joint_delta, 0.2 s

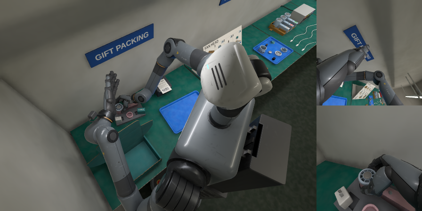R joints 69 44 -130 80 -33 -36 -154, 587 -118 839, 26 57 -78, 92 -40 2, 50, tips 17 12 124, 26 79 125, 6 79 124, -14 43 56. L joints 9 25 -15 137 90 -53 71, 408 -45 1291, -46 -86 23, -84 50 19, 28, tips 58 -103 74, 33 -143 96, 6 -153 101, -22 -144 97. Torso joints 790. Base. Camera 121 270 1838, 21 -45 -87, -89 -45 2

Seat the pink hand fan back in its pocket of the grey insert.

R493525513476395550556485t501527495i499486498m500487497r500500500 Li500500500m500500500r500500500 B500500500
